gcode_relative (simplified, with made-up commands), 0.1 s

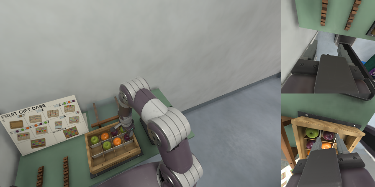R 412 -111 101, 1 0 -100, -92 -38 -1, 49. L 244 408 169, -1 0 -100, 0 -100 0, 70. Base. Camera 16 -30 884, 63 -28 -72, -40 -92 0

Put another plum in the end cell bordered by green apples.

T1 G91 G1 X0.0 Y-20.4 Z0.2 A-0.1 B0.1 C0.0 S50.3
